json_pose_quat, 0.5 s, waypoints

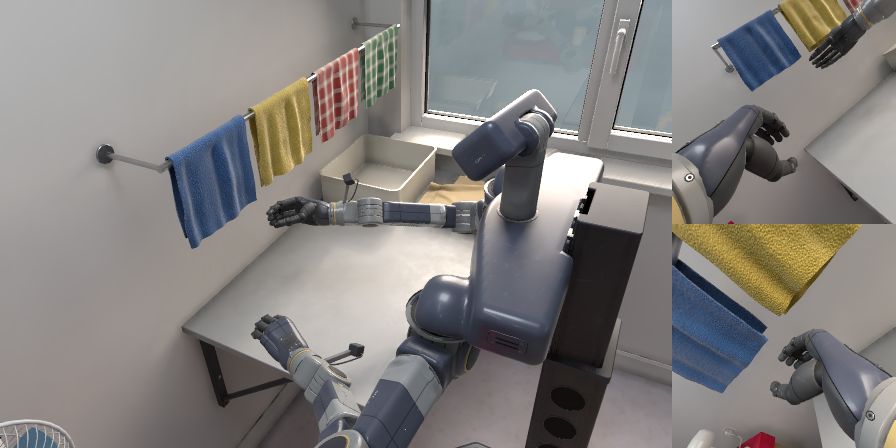R 619 -58 1075, 43 90 0, 90 -43 0, 35, tips 15 22 125, 21 72 125, 4 72 125, -13 73 122, -27 75 109. L 463 193 952, 64 -30 -71, -64 30 -71, 35, tips 15 -22 124, 21 -72 125, 4 -72 126, -13 -72 122, -28 -74 109. Base. Camera -112 825 1808, 44 -70 -56, -87 -49 -7
{"right": {"position": [0.619, -0.058, 1.075], "rotation": [0.378, -0.598, -0.376, -0.598], "gripper": 0.035, "thumb": [0.015, 0.022, 0.125], "index": [0.021, 0.072, 0.125], "middle": [0.004, 0.072, 0.125], "ring": [-0.013, 0.073, 0.122], "little": [-0.027, 0.075, 0.109]}, "left": {"position": [0.463, 0.193, 0.952], "rotation": [0.207, -0.498, 0.778, -0.322], "gripper": 0.035, "thumb": [0.015, -0.022, 0.124], "index": [0.021, -0.072, 0.125], "middle": [0.004, -0.072, 0.126], "ring": [-0.013, -0.072, 0.122], "little": [-0.028, -0.074, 0.109]}, "base": [0.000, 0.000, 0.000]}

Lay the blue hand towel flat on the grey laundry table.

{"left": {"position": [0.513, 0.202, 0.942], "rotation": [0.079, -0.604, 0.713, -0.348], "gripper": 0.034, "index": [0.021, -0.071, 0.125], "ring": [-0.013, -0.073, 0.122], "little": [-0.027, -0.074, 0.109]}}
